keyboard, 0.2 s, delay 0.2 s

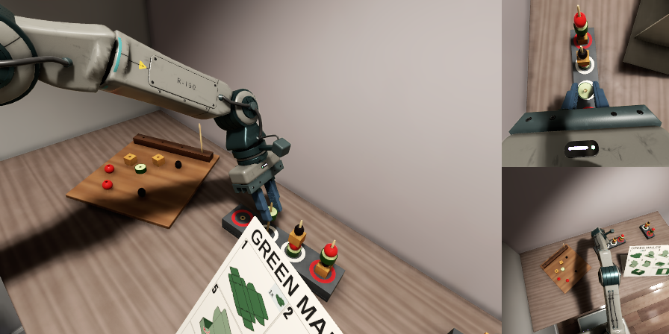R 77 436 421, 39 87 -31, -63 0 -78, 27. Base. Camera 547, 5 61 79, 100 -8 0

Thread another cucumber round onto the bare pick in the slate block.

> f18 x3
